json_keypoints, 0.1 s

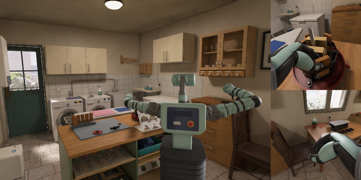R 504 -516 1172, 69 -2 -73, -3 -100 0, 16, tips 13 25 104, 18 54 106, 3 54 105. L 606 477 1013, 0 -56 -83, -100 -6 4, 7, tips 13 -28 105, 19 -48 106, 4 -49 105. Base. Camera -1269 52 1474, 96 24 -12, 24 -97 -1
{"right": {"points": [421.4, -513.2, 1259.2, 504.2, -498.0, 1171.8, 503.2, -533.8, 1172.0], "thumb": [13.0, 25.1, 104.3], "index": [17.9, 53.5, 105.7], "middle": [3.1, 53.5, 105.3]}, "left": {"points": [605.5, 544.3, 1112.1, 592.0, 475.7, 1013.7, 619.1, 477.4, 1012.5], "thumb": [13.3, -28.4, 105.1], "index": [18.8, -47.6, 105.5], "middle": [4.0, -48.9, 105.1]}, "base": [0.0, 0.0, 0.000]}

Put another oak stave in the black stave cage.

{"right": {"points": [421.7, -513.5, 1259.1, 504.4, -498.2, 1171.6, 503.4, -533.9, 1171.7], "index": [17.9, 53.9, 105.7]}, "left": {"points": [606.7, 544.6, 1111.3, 595.9, 475.9, 1013.0, 615.8, 477.1, 1012.0], "thumb": [15.3, -42.6, 100.7], "index": [17.5, -38.2, 101.8], "middle": [4.1, -44.2, 103.2]}, "base": [0.1, -0.1, 0.000]}
